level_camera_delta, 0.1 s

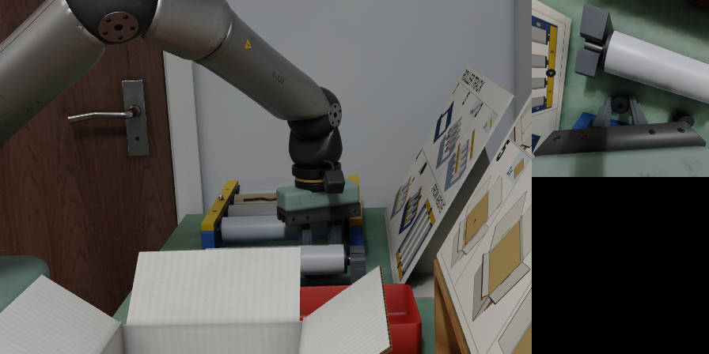R 57 384 1138, 0 100 0, -96 0 -29, 30. Camera 400, -1 21 98, 100 6 0

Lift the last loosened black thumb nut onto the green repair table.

R500502500500500500516
